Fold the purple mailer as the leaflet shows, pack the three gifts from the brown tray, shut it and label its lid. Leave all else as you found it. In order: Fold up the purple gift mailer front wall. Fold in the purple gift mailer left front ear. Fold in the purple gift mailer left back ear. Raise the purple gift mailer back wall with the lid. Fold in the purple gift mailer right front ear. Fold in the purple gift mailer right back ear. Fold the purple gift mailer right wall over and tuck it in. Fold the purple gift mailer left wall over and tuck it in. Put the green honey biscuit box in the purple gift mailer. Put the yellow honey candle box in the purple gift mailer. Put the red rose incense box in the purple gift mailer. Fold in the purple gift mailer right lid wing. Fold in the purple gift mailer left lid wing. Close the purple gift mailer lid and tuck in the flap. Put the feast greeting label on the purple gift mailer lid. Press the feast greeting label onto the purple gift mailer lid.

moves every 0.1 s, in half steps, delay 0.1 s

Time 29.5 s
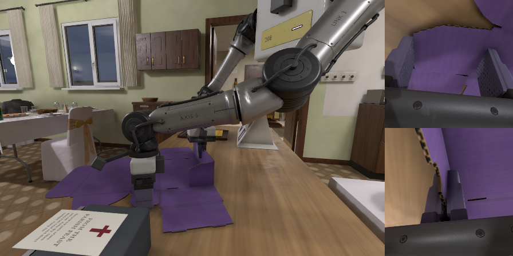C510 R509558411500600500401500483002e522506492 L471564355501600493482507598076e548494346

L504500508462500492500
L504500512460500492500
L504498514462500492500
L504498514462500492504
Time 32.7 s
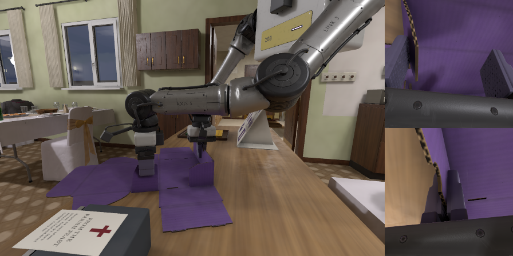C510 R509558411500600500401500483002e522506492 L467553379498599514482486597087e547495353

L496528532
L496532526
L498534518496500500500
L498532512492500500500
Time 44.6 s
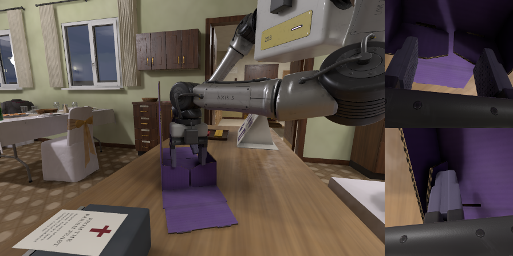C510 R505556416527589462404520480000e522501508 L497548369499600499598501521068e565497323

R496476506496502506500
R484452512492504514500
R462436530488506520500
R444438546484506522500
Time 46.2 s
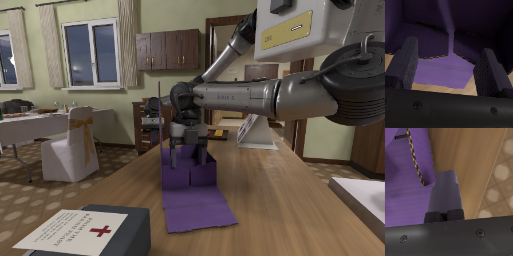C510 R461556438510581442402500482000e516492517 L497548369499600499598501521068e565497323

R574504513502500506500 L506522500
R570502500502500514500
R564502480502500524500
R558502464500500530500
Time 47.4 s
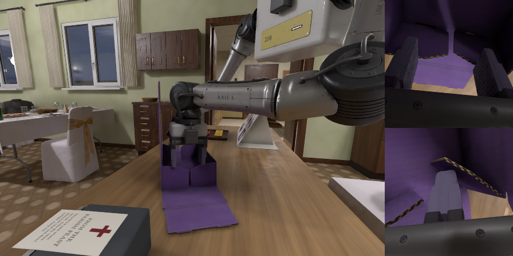C510 R480556415464572441417446485000e535506511 L497548369499600499598501521068e565497323

R474504480
R490500494
hold
hold
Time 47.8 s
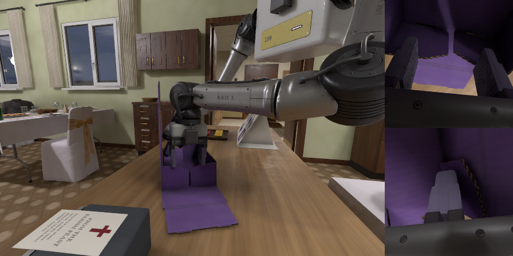C510 R476556411461572442418444486000e533507507 L497548369499600499598502521068e565497323

R508476510502518490500
R518452520504536480500
R524436528504548474500
R524438532502552474500
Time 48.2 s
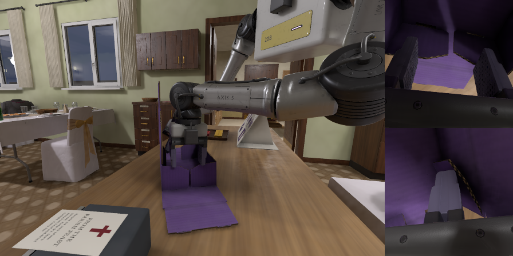C510 R478552412459575448414450495000e537509507 L497548369499600499598501521068e565497323

R522448540502554472500e542520482
R520464550504556470500 L506522500502500498507
R518480558504554470500 L506520500
R516492562504554472540 L506518500
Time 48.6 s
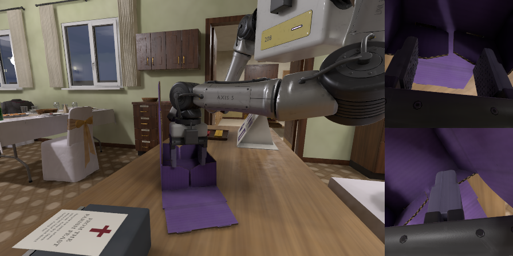C510 R482541420458584465410467528000e545513505 L497548369499600499598501521068e565497323

R512502564504554470540
R510508562502554470540
R504516560502554468540
R502524560500554468540
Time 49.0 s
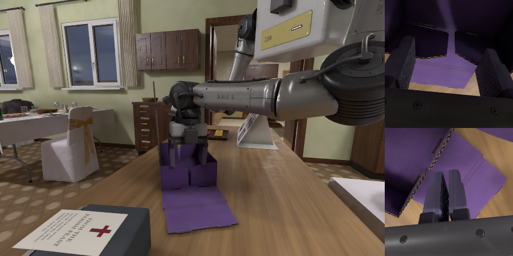C510 R484540434468593482424486564014e551515502 L497548369498600500598502521074e565497323

R498528558500552468540
R500528558500552470540
R500526556500552470540
R500528554502552470537
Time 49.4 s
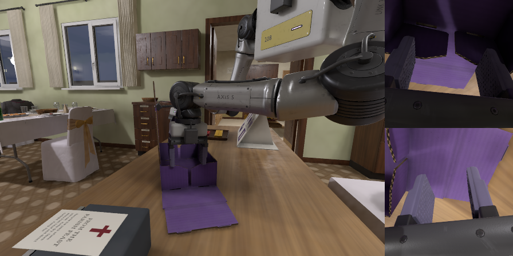C510 R483546446484598491452500588050e554516499 L497548369498600500598502521074e565497323

R500536548500546472500
R500544540500538478500
R502552526500522486500
R502550512502508494500
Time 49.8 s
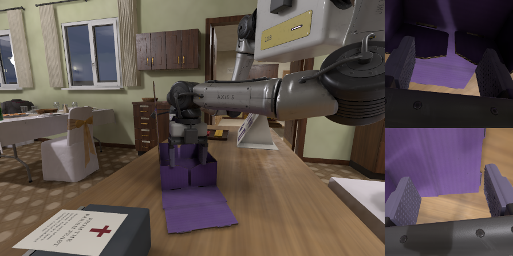C510 R483553454500600493481506598083e555517496 L497548369498600499598502521074e565497323

R502534504
hold
hold
hold
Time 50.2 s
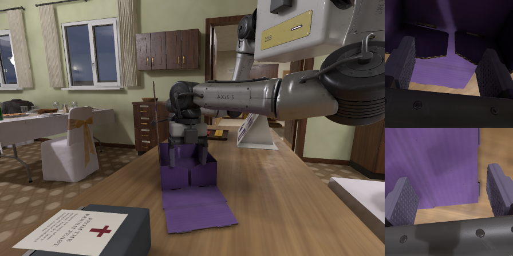C510 R483559455501600494482506598083e555517496 L497548369498600500598502521074e565497323

hold
hold
R504500502
hold
R504502502
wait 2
R502518500
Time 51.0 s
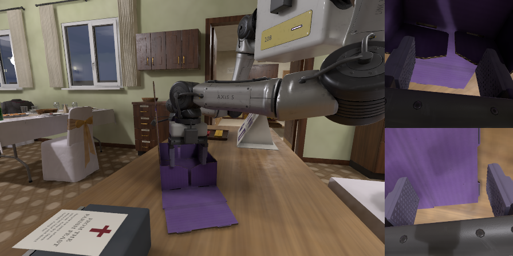C510 R483559455501600494482506598083e555517496 L497548369498600500598502521074e565497323

R502534500
R502534500
R502522500
R502516500
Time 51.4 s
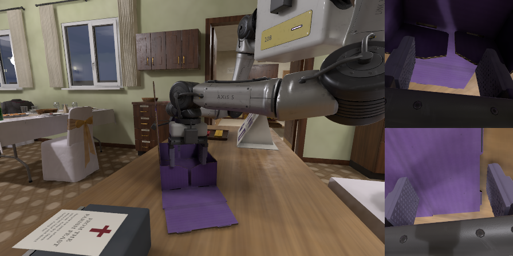C510 R483565455501600494482506598083e555517495 L497548369498600500598502521074e565497323

R502514500504500500485
R504516498
R504516496502500502500
R504514496502500502500
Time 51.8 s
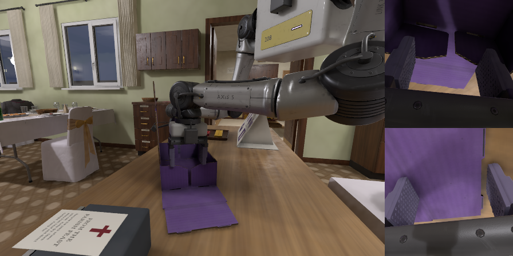C510 R483565455501600497482503598083e555517494 L497548369498600499598502521074e565497323

hold
hold
L508520502502500496500
hold
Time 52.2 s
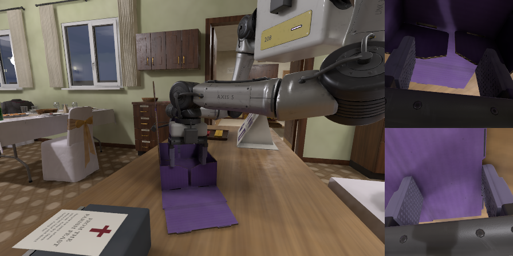C510 R483565455501600497482503598072e555518494 L497548369498600499598502521074e565497323

hold
R504514498504500502506
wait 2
R504512498510500502500
R504508496518500504500
R504504496528500506500
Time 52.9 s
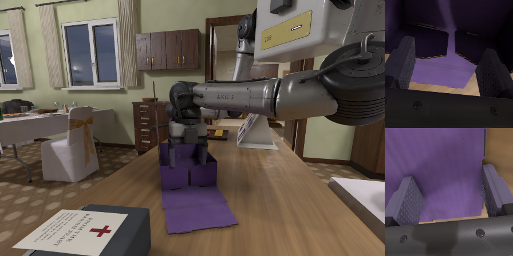C510 R483565455500600500482500598072e554518494 L497548369499600499598502521074e565497323

R504500496536500506500
R506498494540500508500
R506498492544500508490
R506496490544500508500
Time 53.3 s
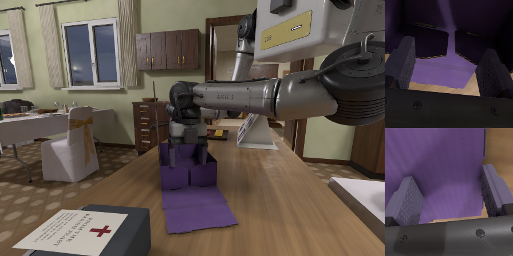C510 R483563454495597524483476596071e551518490 L497548369499600499598502521074e565497323

R506498488546500508500
R508500486546500506494
R508498482540500506519
R506494490516500502500
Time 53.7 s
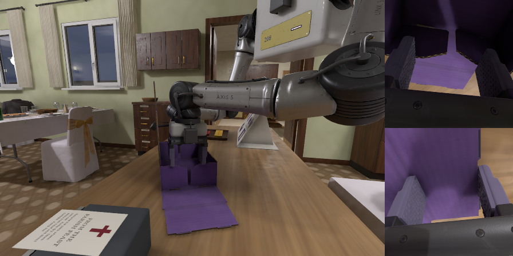C510 R483559453491584553486446583064e546517485 L497548370499600499598502521074e565497323

R504488502488500498506
R500486528464500494500
R492486560454500492500
R489496582448500490500
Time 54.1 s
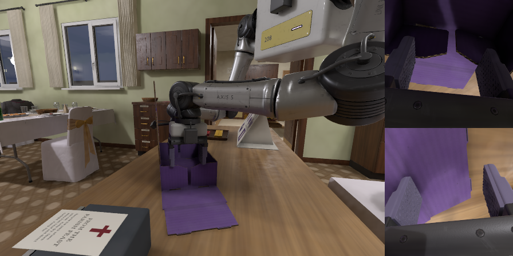C510 R483557456492590543485456588083e549517492 L497548369499600500598501521074e565497323

R487506584446500490500
R489516580448500492500
R490522568456500492500
R494530548474500496500
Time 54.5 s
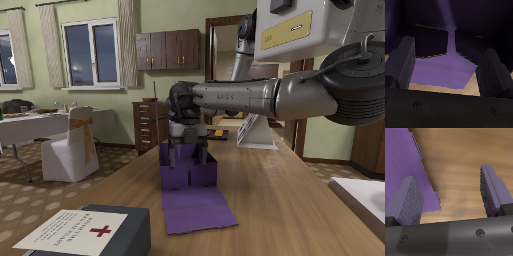C510 R480558472498600508483492598070e555515505 L497548369499600500598501521075e565497323

R498536526490500498500
R502532506498500500500
R504522496
R504512488
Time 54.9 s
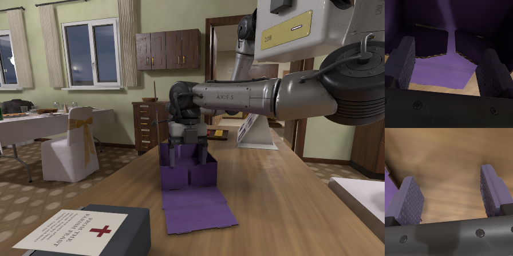C510 R479564477500600500483500598070e556515506 L497548369499600500598501521074e565497323

R506504484500500500500
R504490486494500500500
R504478490488500498500
R504466486480500496500
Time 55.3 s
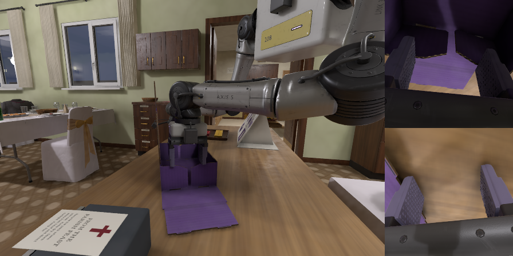C510 R479564474500600497483503598069e556515505 L497548369499600500598501521074e565497323

R508458478474500494500
R510454466470500494500
R510452456468500494500
R512452446470500494500
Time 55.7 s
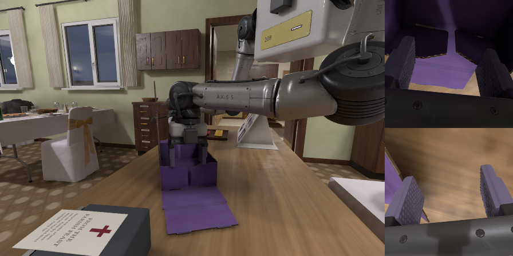C510 R480555469504598479483521596069e557516503 L497548369499600500598501521074e565497323

R512452438474500496500
R514456432478500496500
R514462432480502496504
R514468430484500496500
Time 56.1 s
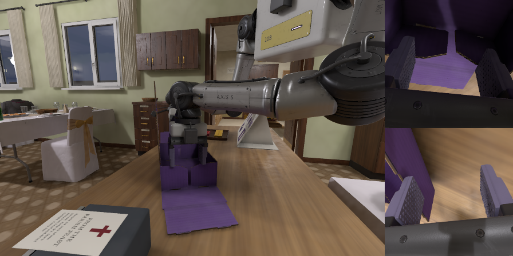C510 R483545457507592462483539591069e557517497 L497548369499600500598501521074e565497323

R515472428488500498506
R515480426492500500500
R517490424494502500508
R517502422494500498500
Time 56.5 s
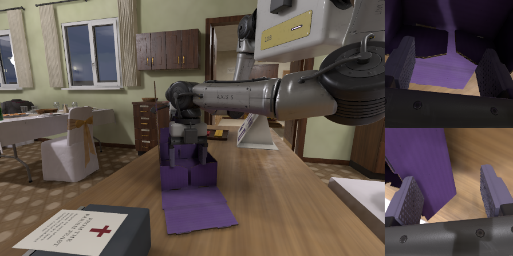C510 R485540442508589455484546587069e557519488 L497548369499600500598501521074e565497323

R517510422494500498500
R517518424
R516526430496500500497e510504452
R512534450500500500500
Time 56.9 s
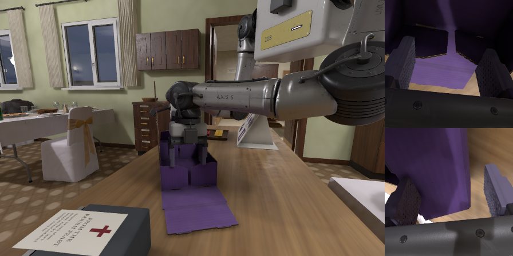C510 R488541428508587452485549586077e557519481 L497548369499600500598501521074e565497323

R508536472508500502489
R506536488518500504500
R504536494526500504490
R504534498532500504500
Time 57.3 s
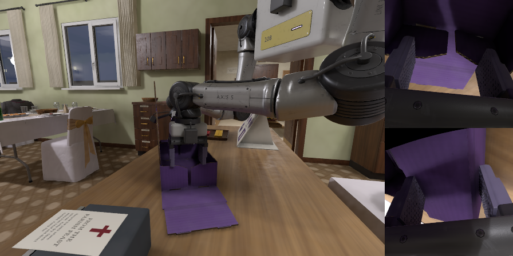C510 R489549420507591458484542589063e558520476 L497548369499600500598501521074e565497323

R502532504536500506486
R502528510536500506500
R502526512536500506490
R502524512534500506490
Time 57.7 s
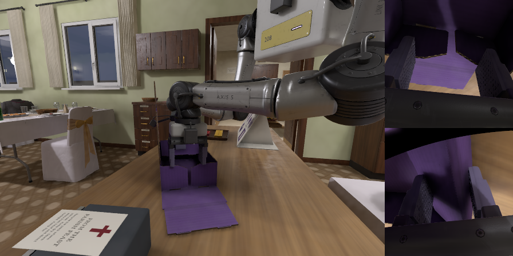C510 R489555421503598482483519597041e555519475 L497548369499600500598501521074e565497323

R500522512532500506490
R500518510520500504465
R502510508
R502508508
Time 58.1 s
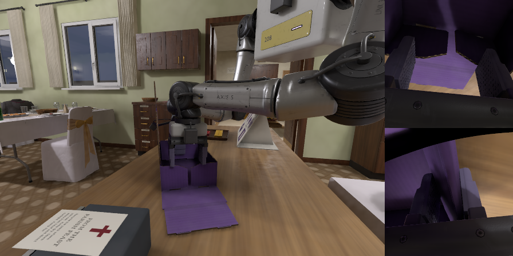C510 R489558423500600500482500598021e552519474 L497548369499600500598501521074e565497323

R502506506
R502504504
R502502506
R502500506
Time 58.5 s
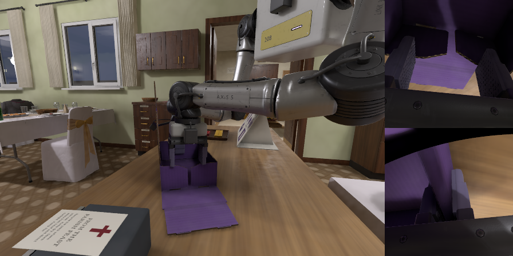C510 R488558424500600500482500598010e553519475 L497548369499600500598501521074e565497323

R502500506
R502498506
hold
hold
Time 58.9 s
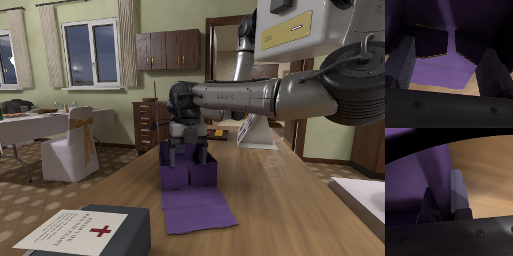C510 R488558424500600500482500598009e553519475 L497548369499600500598501521074e565497323

R502500506
L508520500
R502502506500500500507
R502510506
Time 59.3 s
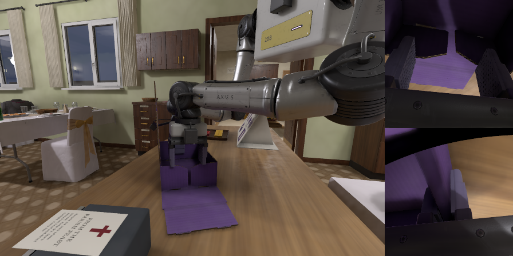C510 R488558424500600500482500598008e553519475 L497548369499600500598501521074e565497323

R502518506
R502530506
R502538506500502500507
R504540506
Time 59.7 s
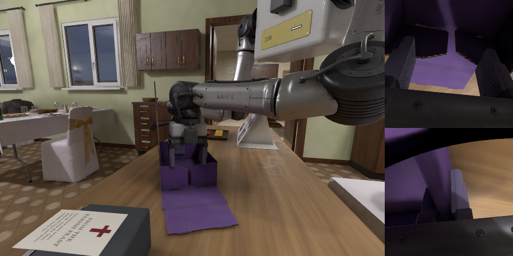C510 R488560424499600500482500598009e553519475 L497548369499600500598501521074e565497323

R506536506
R506534506
R506534506
R506532506
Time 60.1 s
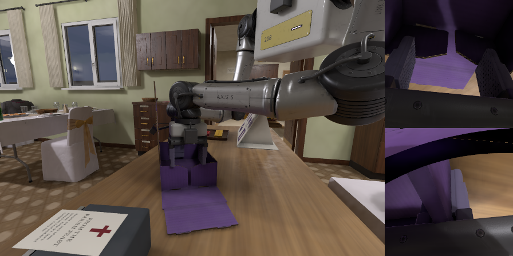C510 R488562424500600500482500598009e553519475 L497548369499600500598501521074e565497323

hold
hold
L510496492500500496496
L512472480502498496509
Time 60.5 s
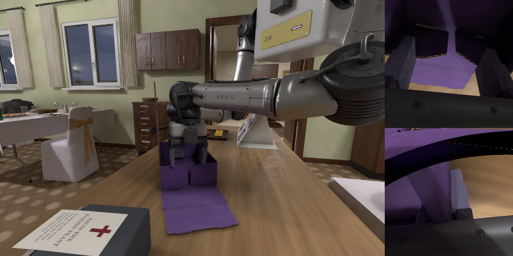C510 R488562424500600500482500598009e553519475 L497548369499600500598501521074e565497323

L514462458502486498500
L512466442502472500500
L512488446502458498500
L510506460502448498500
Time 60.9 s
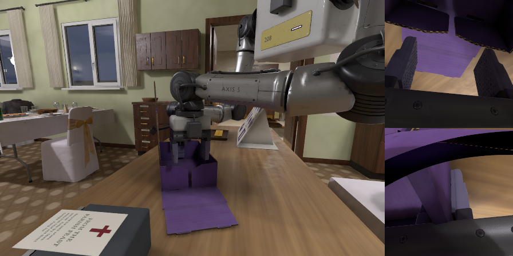C510 R488562424500600500482500598009e553519475 L499541360500600500594500533073e570495317

L510514468502442498500
L510514468502440498500
L508514468502442498500
L508516468502442498500
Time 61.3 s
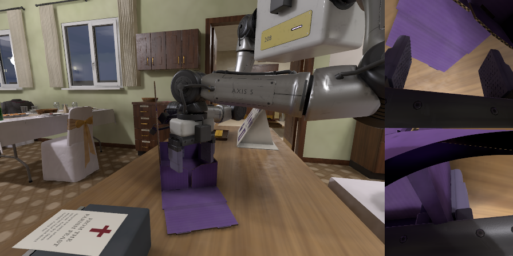C510 R488562424500600500482500598009e553519475 L501544353501600502573498568083e575498317

L508514468502442498500
L510514466502442498500
L508514466502442498500
L510516466502442498500
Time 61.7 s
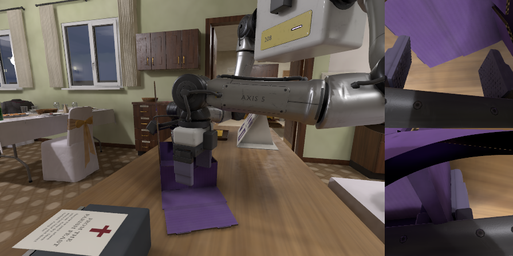C510 R488562424500600500482500598009e553519475 L502546346501600504539496592083e580501317

L508514468502442500500
L508516468500442500500
L508526472500448498500
L508538478502456498500
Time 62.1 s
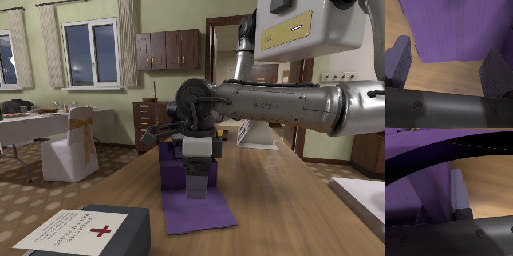C510 R488562424500600500482500598009e553519475 L503549339499600505498495600083e584503319

L506546488502474500500
L504548496
L504532500
L504514500
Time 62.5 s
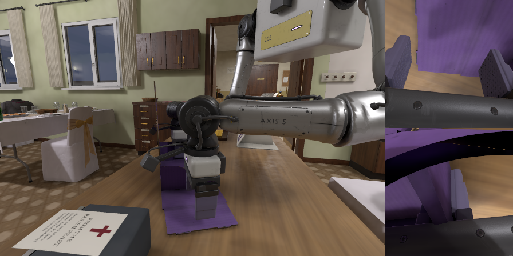C510 R488562424500600500482500598009e553519475 L504557337499600507482493598083e585505321

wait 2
L502500500
hold
L502510500
L504526498
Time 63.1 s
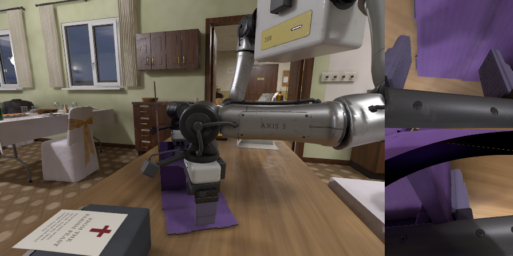C510 R488562424500600500482500598009e553519475 L504559337499600506482494598083e585505322

L504534500
L504530500
L504520502498500498500
L504514500496500498500
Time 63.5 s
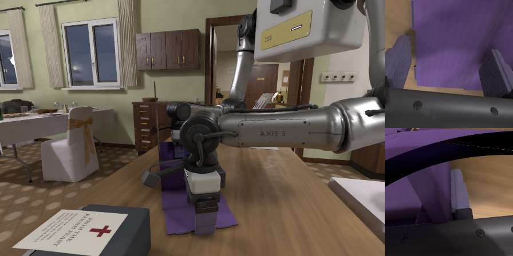C510 R488562424500600500482500598009e553519475 L504565337499600506482494598083e585506323

R506530506500500500500 L502514502496500500485
L502516504498500500500
L502516506500500500500
L502514506498500500500
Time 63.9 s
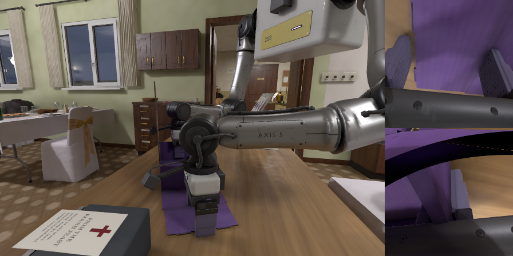C510 R488562424500600500482500598009e553519475 L504565337500600503482497598083e584506324

hold
hold
hold
hold
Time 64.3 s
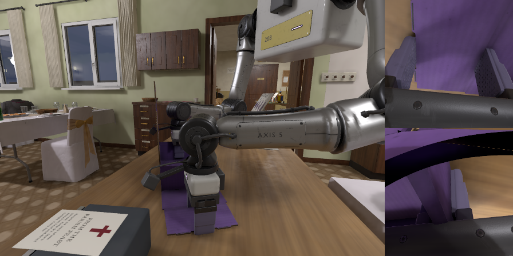C510 R488562424500600500482500598009e553519475 L504565337499600503482497598072e584506324

hold
L502514508496500500506
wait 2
L502512508490500498500
L502508508482500496500
L502504508472500496500
